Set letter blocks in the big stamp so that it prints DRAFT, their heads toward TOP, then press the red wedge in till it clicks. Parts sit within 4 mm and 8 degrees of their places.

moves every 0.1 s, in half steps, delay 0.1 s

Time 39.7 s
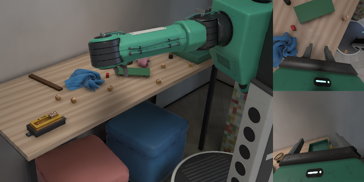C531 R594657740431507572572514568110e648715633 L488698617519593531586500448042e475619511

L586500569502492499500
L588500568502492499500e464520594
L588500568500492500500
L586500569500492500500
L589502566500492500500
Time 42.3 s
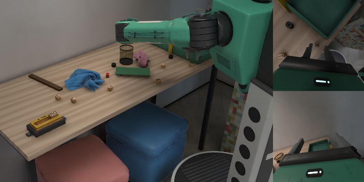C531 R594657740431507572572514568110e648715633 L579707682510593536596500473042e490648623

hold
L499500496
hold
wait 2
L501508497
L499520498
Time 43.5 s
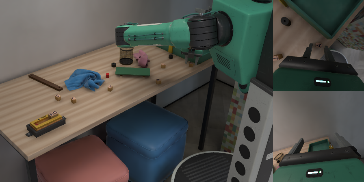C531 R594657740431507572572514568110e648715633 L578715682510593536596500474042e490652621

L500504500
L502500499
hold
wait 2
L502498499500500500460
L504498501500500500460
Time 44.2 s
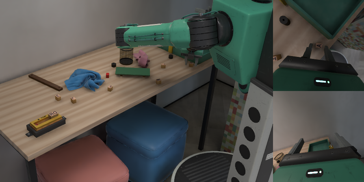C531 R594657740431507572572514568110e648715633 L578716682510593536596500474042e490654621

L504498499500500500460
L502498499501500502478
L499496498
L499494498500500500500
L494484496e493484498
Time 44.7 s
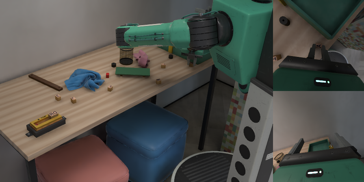C531 R594657740431507572572514568110e648715633 L579715682510593537596500474021e491654622

L487474492
L467464478500502500500
L444462463500506500500
L422462449500508500500
L411468443500508500500e430458406
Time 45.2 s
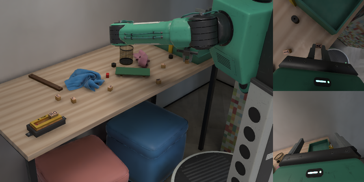C531 R594657740431507572572514568110e648715633 L570708677511592536596500471021e484648616

L408474440500506500500e436456398
L410478439498506501500
L411482436498508501500
L411484434500508500500
L411486434500508500500
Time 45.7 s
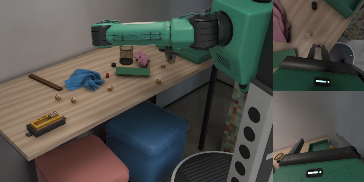C531 R594657740431507572572514568110e648715633 L545702661513593535594500465021e468638588

L411486434500508500500e479460371
L412488434500508500500
L412490434500508500500
L414492431498508501500
L414490431498508501500
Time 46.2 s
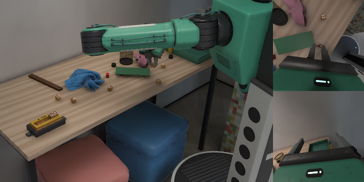C531 R594657739431507572572514568110e648715633 L521699644516592534591500458021e463629553

L415492430500506500500
L415492429500506500500
L415492429500508500500
L415494429500508500500
L417496428501508502500
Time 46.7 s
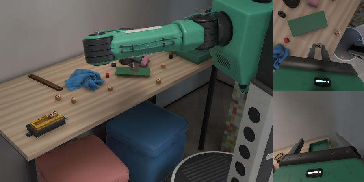C531 R594657739431507572572514568110e648715633 L498698625519592533588499452021e469622522

L416494426501508502500
L418494425498508501500e536490436
L418496425498508501500e534496445
L418498425500508500500e534496452
L419496423501508502500
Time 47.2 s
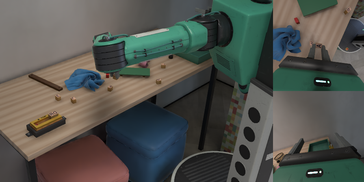C531 R594657740431507572572514568110e648716634 L475697606521593532584500446021e480618503

L420498420501508502500
L421498422498508501500
L421498422498508501500e515502482
L422500420498508501500e514506484
L423500417501508502500
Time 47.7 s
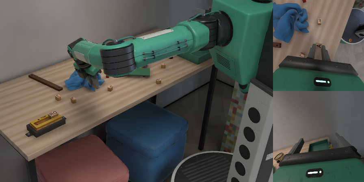C531 R594657740431507572572514568110e648715633 L454697586523593530580500440021e486616494

L423500417501508502500
L424500419500508500500
L426502418498508501500
L427504416499508503500e492508507
L426504414499508503500e488510513
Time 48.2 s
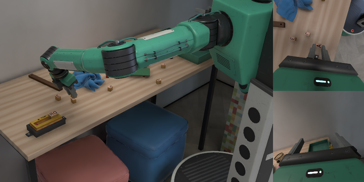C531 R594657740431507572572514568110e648715633 L433698564525593528576500434021e488616493

L428504413500508500500e483508519
L433506416498508501500e477506525
L442508427499506503500
L456508442499506503500
L473508461
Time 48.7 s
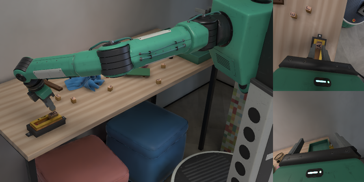C531 R594657739431507572572514568110e648715633 L415700544527593527571500430021e484618497

L485506476
L494504489
L500502494
hold
L502498499
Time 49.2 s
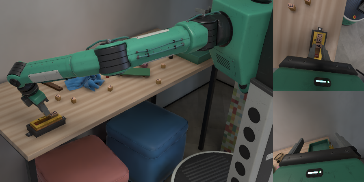C531 R594657740431507572572514568110e648715633 L412702539527593526570500429021e482619500

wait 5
L504496501
hold
hold
L502496499
hold
L502498499
L502506499
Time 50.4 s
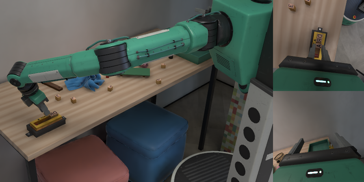C531 R594657740431507572572514568110e648715633 L412702539527593526570500429021e482619500

L502514499501502497500
L502516499
L502516499
L504512499
L504510501
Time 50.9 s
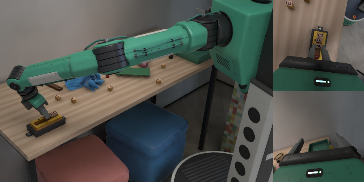C531 R594657740431507572572514568110e648715633 L412706539528592526570499428021e480619502

L505508502
L505508502
L504506501
L504504499
hold
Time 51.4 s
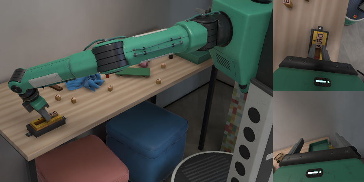C531 R594657740431507572572514568110e648715633 L412709539528592526570499428021e480619503

hold
L503498501500500500521
hold
L502498499
hold
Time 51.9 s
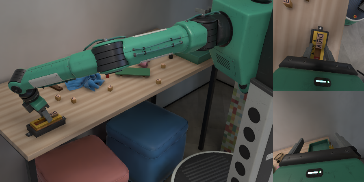C531 R594657740431507572572514568110e648715633 L412709540528592526570499428042e479620503

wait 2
L503492501
L506482504
L512472509501496502500
L521466522501486502500
L529466534500476500500e526496465
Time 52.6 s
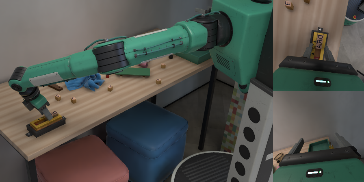C531 R594657740431507572572514568110e648715633 L413706541527592527570500429042e481619501

L535472545500468500500e530498464
L537476550500462500500
L540482553500460500500
L542486553502460499500
L542490553502460499500
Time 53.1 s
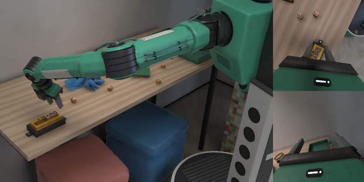C531 R594657739431507572572514568110e648715633 L422700552518593533588500452042e489617492

L540490553500460500500
L542492553500462500500e514494486
L542494553502462499500
L542496553502460499500
L542496553500460500500
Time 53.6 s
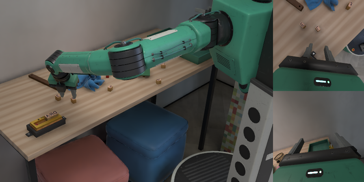C531 R594657740431507572572514568110e648715633 L432698566506592538599500485042e494614487

L542498553500460500500
L542498551500460500500
L542500551500460500500e491494510
L542500551500460500500
L542502551502460499500
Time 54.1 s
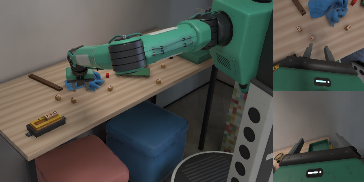C531 R594657740431507572572514568110e648715633 L443698580492593537598500521042e493610488

L542502551502460499500
L541504549500460500500
L541504549499460498500
L541504549500460500500
L542506551500460500500
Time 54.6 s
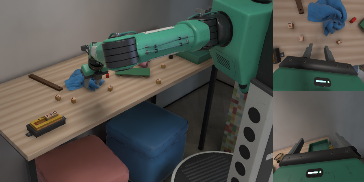C531 R594657740431507572572514568110e648715633 L453700593479592532584500554042e487611494

L544506550500460500500
L543508548500460500500
L542510546500460500500
L540514545500462500500
L535514538500466500500
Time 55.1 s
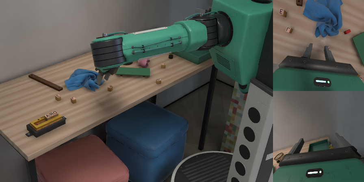C531 R594657740431507572572514568110e648715633 L463702606469592523560500580042e477617507

L528512530500472500500
L519510519500482500500
L512510510500492500500
L508508504500496500500
L504504501
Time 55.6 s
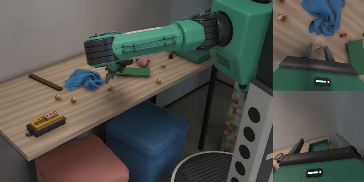C531 R594657740431507572572514568110e648715633 L470706613465592516542500591042e470623519

hold
L502498499
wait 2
L503508501
L503518501
L503528501
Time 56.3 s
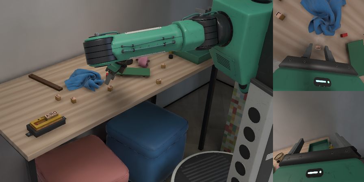C531 R594657739431507572572514568110e648715633 L470707614465592516541500591042e470623520

L504532501
L504528501
L502518499
L502508499
hold
